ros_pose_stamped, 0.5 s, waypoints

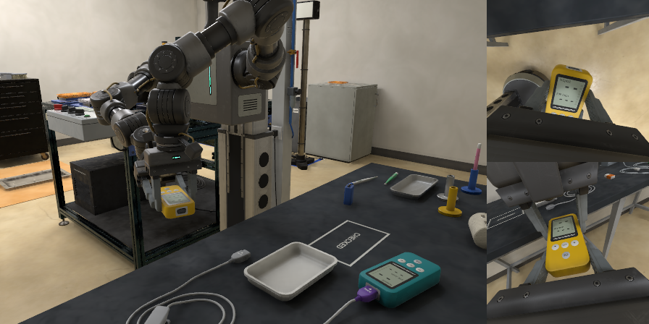R 518 357 32, 31 84 -44, 94 -34 0, 65. L 536 407 44, 0 0 -100, 94 -34 0, 64. Camera 980 1031 352, -70 -66 -28, -69 73 0
right_pose: {position: {x: 0.5176, y: 0.3566, z: 0.0324}, orientation: {x: -0.695, y: -0.486, z: -0.434, w: 0.303}}
right_gripper: {position: 0.0647}
left_pose: {position: {x: 0.5357, y: 0.4070, z: 0.0441}, orientation: {x: -0.818, y: -0.576, z: 0.000, w: 0.001}}
left_gripper: {position: 0.0644}

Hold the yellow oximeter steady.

right_pose: {position: {x: 0.5171, y: 0.3561, z: 0.0321}, orientation: {x: -0.695, y: -0.486, z: -0.435, w: 0.304}}
right_gripper: {position: 0.0547}
left_pose: {position: {x: 0.5355, y: 0.4072, z: 0.0446}, orientation: {x: -0.821, y: -0.571, z: 0.000, w: 0.000}}
left_gripper: {position: 0.0864}
